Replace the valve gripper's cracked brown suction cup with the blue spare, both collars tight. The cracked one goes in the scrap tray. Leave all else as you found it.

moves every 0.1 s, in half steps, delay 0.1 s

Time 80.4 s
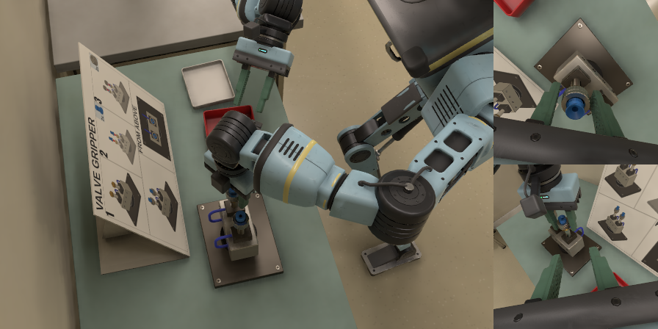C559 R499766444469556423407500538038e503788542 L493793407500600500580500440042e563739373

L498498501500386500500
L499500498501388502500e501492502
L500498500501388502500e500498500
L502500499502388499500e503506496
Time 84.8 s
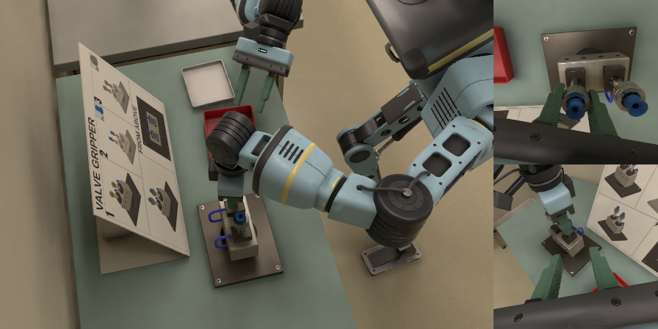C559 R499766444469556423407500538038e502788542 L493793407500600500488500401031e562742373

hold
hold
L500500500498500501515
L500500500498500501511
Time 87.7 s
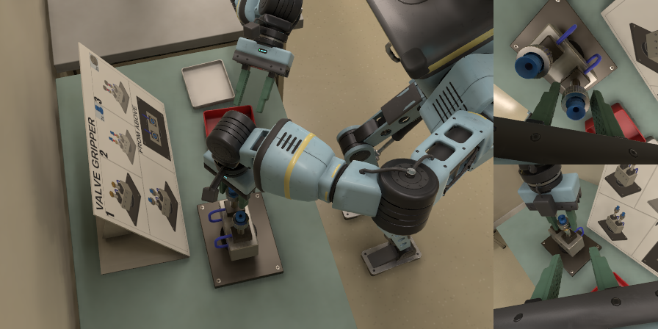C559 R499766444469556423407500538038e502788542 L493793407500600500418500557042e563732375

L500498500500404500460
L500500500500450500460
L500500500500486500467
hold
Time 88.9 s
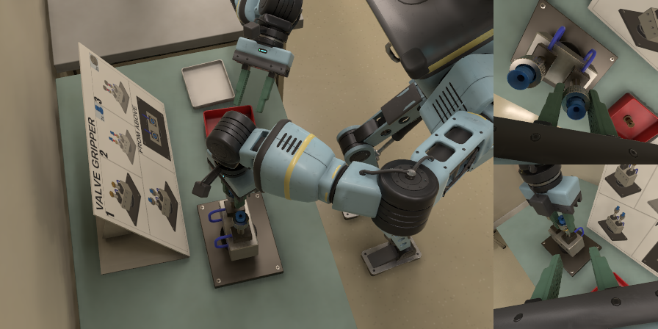C559 R499766444469556423407500538038e502788542 L493793407500600500452500588031e563733375

L500500500498620501500e498514496
L500502500498618501500
L500502500498620501500e497510499
L500502500498620501500
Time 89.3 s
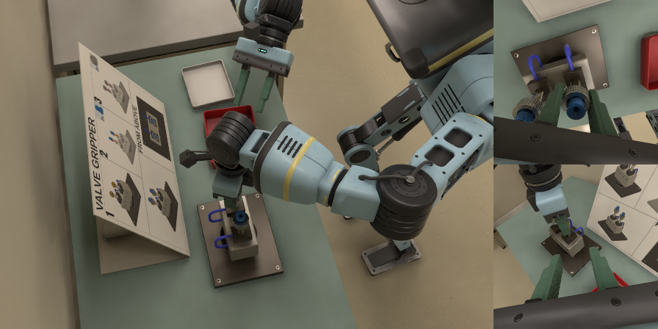C559 R499766444469556423407500538038e502788542 L493793407500600500538500592031e563736374

L500502500498618501500e497510499
L500500500498618501500e498516496
L500500500498620501500
L500500500498620501500
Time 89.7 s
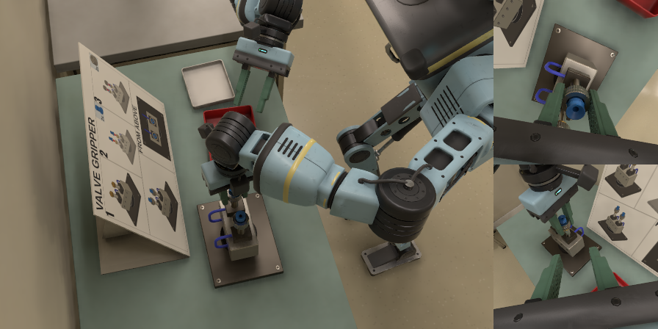C559 R499766444469556423407500538038e502788542 L493793408500600500596499528031e563738374

L500502500498620501500e501510497
L500502500498620501500
L500500500498618501500e499510498
L500500500498616501500
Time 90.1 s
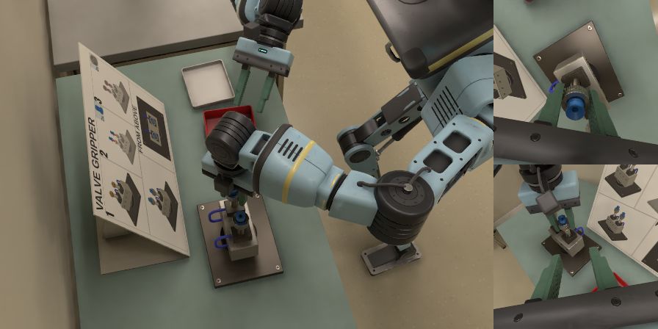C559 R499766444469556423407500538038e502788542 L493793407500600500582500442031e562740374

L500500500500614500500e501510497
L500502500500614500500
L500500500498600501500
L500500500498556501500
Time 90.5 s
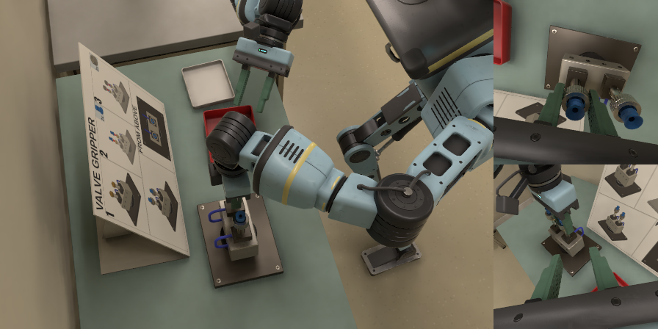C559 R499766444469556423407500538038e502788542 L493793407500600500509500400031e562741373

L500500500500518500500
hold
hold
L500500500499500498514
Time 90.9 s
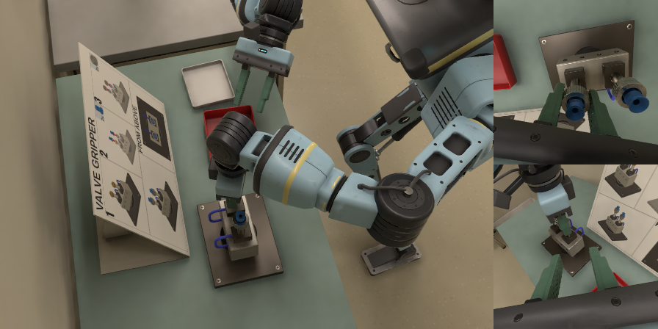C559 R499766444469556423407500538038e502788542 L493793407500600500484500401031e563741373

L500500500500500500510e497510499
Le501510497
hold
L500502500499484498500
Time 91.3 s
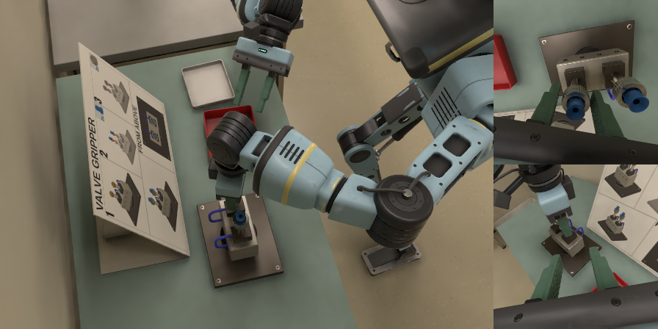C559 R499766444469556423407500538038e502788542 L493793407500600500484500401041e562742373

L500500500500440500500
L500500500500400500500e500496500
L500500500500386500500
L500502500500382500500
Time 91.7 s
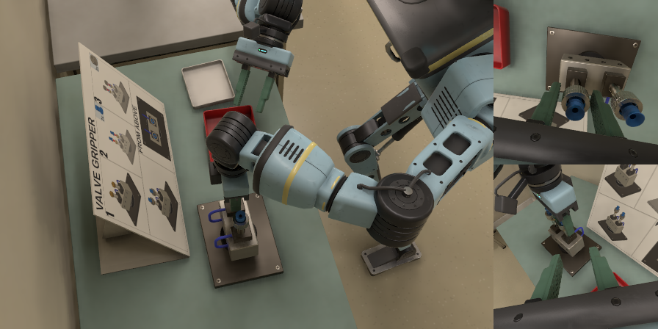C559 R499766444469556423407500538038e503788542 L493793407500600500524500403041e562741373

L500500500501382502500e502496499
L500498500503382501500
L500500500503382501500
L498498501500382500500e501494502
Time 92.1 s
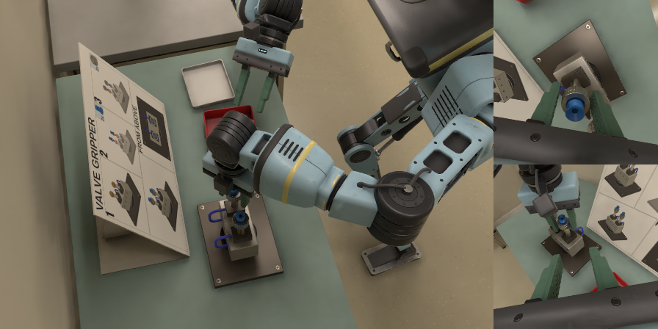C559 R499766444469556423407500538038e503788542 L493794407500600500590500457041e563740373

L500500500500382500500
L500500500502382499500
L500498500503382501500e503488501
L500500500501382502500e500498500
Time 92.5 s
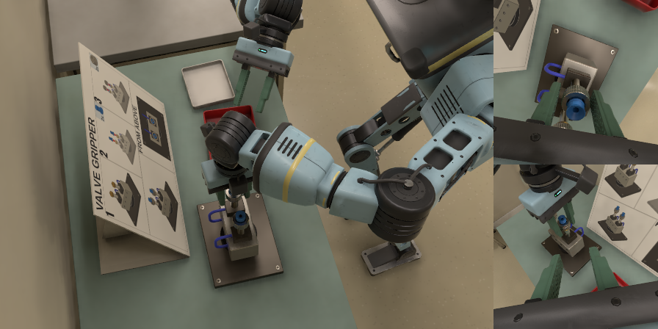C559 R499766444469556423407500538038e502788542 L493793408500600500590500543041e563737374

L500500500500382500500
L500500500500382500500e503492501
L500500500500382500500
L500500500503382501500
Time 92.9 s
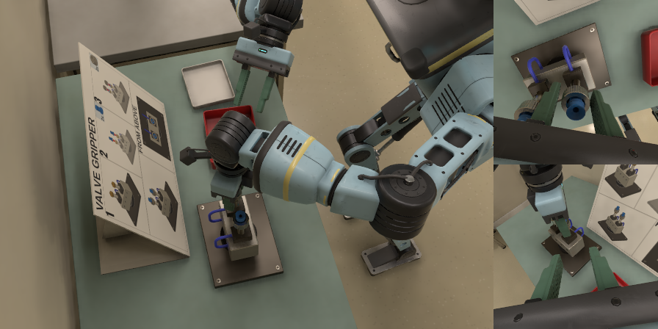C559 R499766444469556423407500538038e502788542 L493793407500600500523500597041e563736374

L500500500501382502500e503490501
L500500500500382500500
L500500500502382499500e500488504
L500498500502396499460
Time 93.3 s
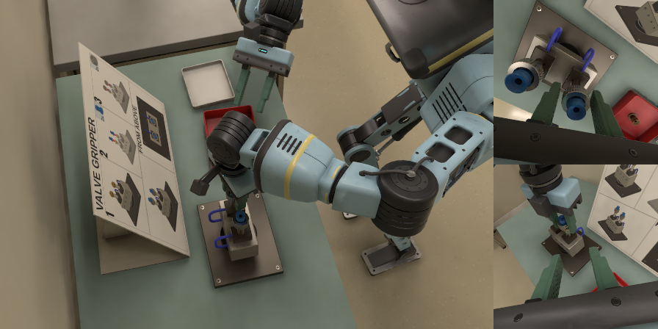C559 R499766444469556423407500538038e502788542 L493794407500600500439500579041e563733375

L500500500500442500460
L500500500500482500464
hold
L500500500500516500500e499506498
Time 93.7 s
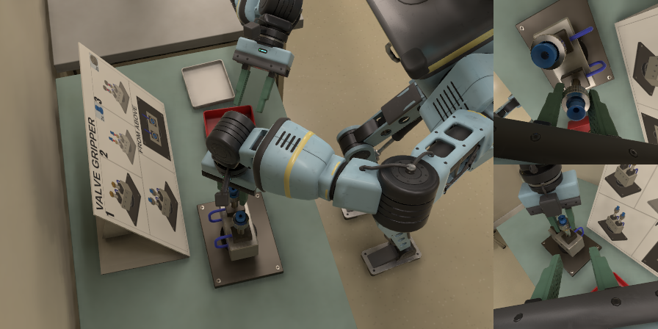C559 R499766444469556423407500538038e502788542 L493793407500600500409500541032e563731376

L500500500498560501500
L500500500498600501500e500512496
L500500500500616500500
L500500500500616500500e496514497
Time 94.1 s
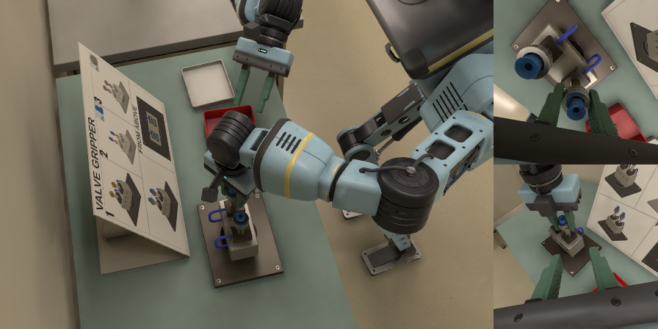C559 R499766444469556423407500538038e502788542 L493793407500600500433500574032e563733375

L500500500498618501500
L500500500498618501500e498514496
L500500500497618499500
L500500500497620499500e497512499
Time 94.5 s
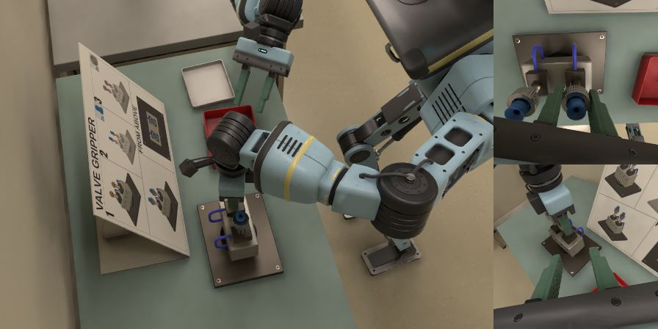C559 R499766444469556423407500538038e502788542 L493793407500600500504500600032e563736374

L500500500498618501500
L500500500498618501500e499508498
L500500500498618501500
L500500500498618501500e499508498
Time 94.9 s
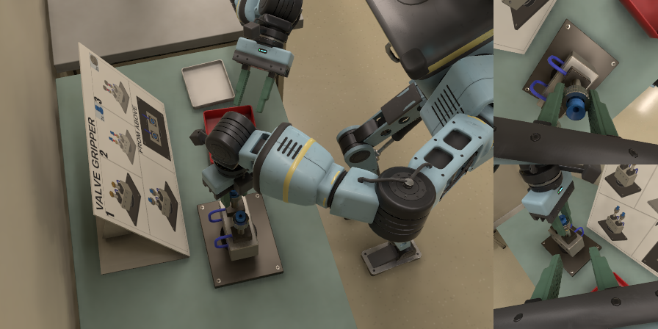C559 R499766444469556423407500538038e502788542 L493794407501600500586499551032e563738374

L500500500498618501500
L500500500498616501500e499510498
L500500500500604500500
L500500500500590500500e501508497
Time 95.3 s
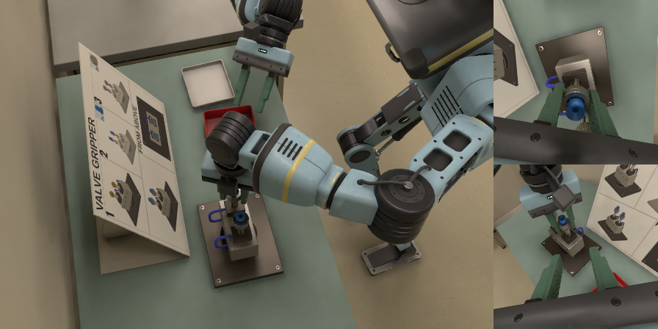C559 R499766444469556423407500538038e502788542 L493794407500600499594500466032e562739374

L500500500500578500500
L500500500500572500500
L500500500500568500500e501510497
L500500500500562500500
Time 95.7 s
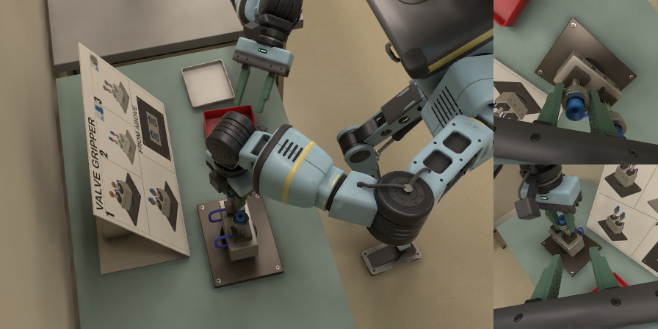C559 R499766444469556423407500538038e502788542 L493794407500600500558500419032e562740373

L500500500500546500500
L500502500500530500500
L500502500500526500500
L500500500500492500500
